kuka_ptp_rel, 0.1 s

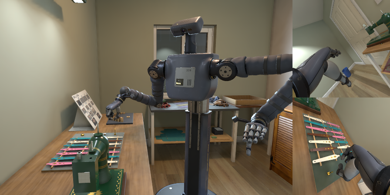R joints -37 18 46 137 48 -70 -10, 300 -425 117, 11 -1 -99, 99 -9 11, 6, tips 17 32 106, 18 62 108, 6 44 75, -10 40 66, -21 39 60. L joints -13 98 -66 132 -77 -77 145, 337 379 153, 72 0 -70, -70 0 -72, 96, tips 15 12 123, 21 -106 124, 4 -106 125, -13 -107 122, -28 -104 102. Torso joints 710. Base. Camera 1126 480 459, -79 -60 -16, -60 80 -1

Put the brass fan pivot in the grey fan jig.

R: PTP_REL {A1 -0.71, A2 -1.37, A3 -0.74, A4 -1.90, A5 0.09, A6 2.70, A7 -2.34}
